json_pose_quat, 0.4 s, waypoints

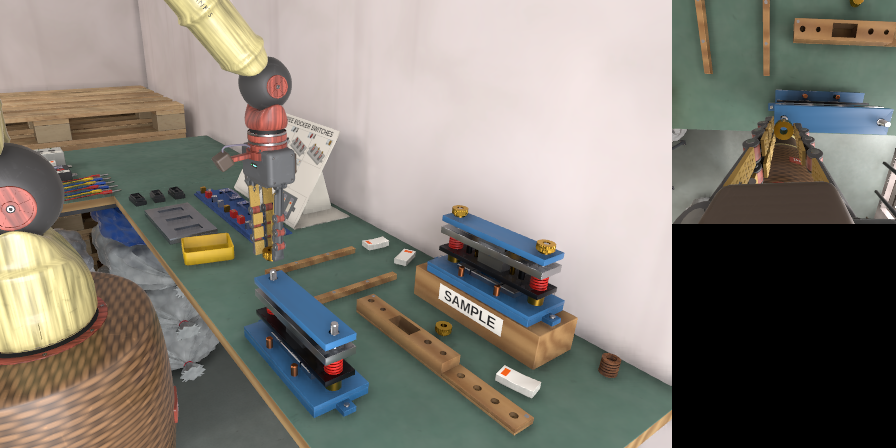R 384 115 189, 0 0 -100, 36 -93 0, 30. Base. Camera 248 -696 570, 28 88 -38, 96 -29 2
{"arm": {"position": [0.384, 0.115, 0.189], "rotation": [0.001, -0.983, -0.184, -0.002], "gripper": 0.030}, "base": [0.000, 0.000, 0.000]}

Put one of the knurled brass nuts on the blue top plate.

{"arm": {"position": [0.385, 0.116, 0.185], "gripper": 0.020}}
